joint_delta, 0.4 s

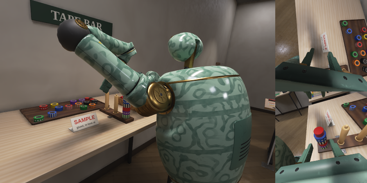R joints 91 22 -69 120 -108 65 -24, 397 104 110, -14 80 -58, 99 17 -1, 56. L joints 163 47 -115 132 -117 140 98, 386 283 191, 9 49 -87, 98 -18 0, 46. Torso joints 170. Base. Camera -220 602 345, 74 -64 -22, -64 -77 8

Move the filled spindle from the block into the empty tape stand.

R475443456465438465525500 B500500500
